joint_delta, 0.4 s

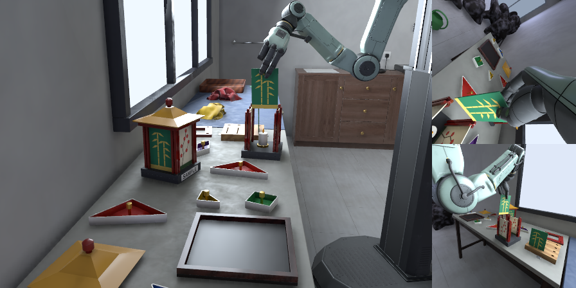R joints 14 7 124 38 -97 -75, 567 11 334, 44 -10 -89, 34 94 7, 0, tips 20 46 148, 31 65 150, 8 64 149, -13 51 67. Torso joints 826. Base. Camera 943 1405 515, -13 -94 -30, -99 14 0

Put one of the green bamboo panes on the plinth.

R498499502501497457500t501507497i499495498m500496498r500499501 B500500500
